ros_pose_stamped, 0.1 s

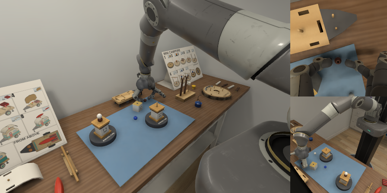R 763 -38 821, 14 -6 -99, -4 -100 5, 34, tips 0 -29 158, 30 122 160, 0 27 160, -30 125 157. Base. Camera 48 324 1297, 78 -39 -49, -45 -89 0
pose: {position: {x: 0.7628, y: -0.0382, z: 0.8213}, orientation: {x: 0.997, y: -0.017, z: 0.069, w: 0.027}}
gripper: {position: 0.0335}
thumb: {thumb_x: 0.0000, thumb_y: -0.0294, thumb_z: 0.1581}
index: {index_x: 0.0303, index_y: 0.1217, index_z: 0.1597}
middle: {middle_x: 0.0000, middle_y: 0.0275, middle_z: 0.1598}
ring: {ring_x: -0.0303, ring_y: 0.1246, ring_z: 0.1567}
base: {forward: 0.0000, left: 0.0000, turn_left: 0.000}

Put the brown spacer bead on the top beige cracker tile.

pose: {position: {x: 0.7620, y: -0.0384, z: 0.8172}, orientation: {x: 0.997, y: -0.017, z: 0.070, w: 0.027}}
gripper: {position: 0.0323}
thumb: {thumb_x: 0.0000, thumb_y: -0.0283, thumb_z: 0.1577}
index: {index_x: 0.0303, index_y: 0.1237, index_z: 0.1578}
middle: {middle_x: 0.0000, middle_y: 0.0261, middle_z: 0.1593}
ring: {ring_x: -0.0303, ring_y: 0.1230, ring_z: 0.1582}
base: {forward: -0.0002, left: 0.0000, turn_left: 0.000}
